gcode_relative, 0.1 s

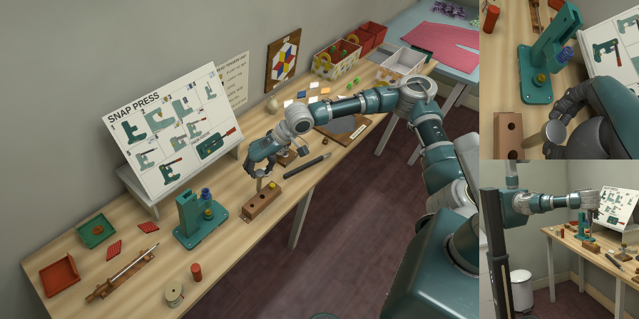R 543 -143 1012, 0 0 -100, 66 75 0, 25, tips 15 27 124, 24 66 126, 7 67 125, -10 43 56, -22 41 51. Base. Camera 229 399 1771, 39 -54 -75, -80 -60 1

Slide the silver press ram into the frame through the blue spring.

G91 G1 X9.8 Y14.0 Z11.4 A-0.1 B-0.1 C-3.3 S9.7
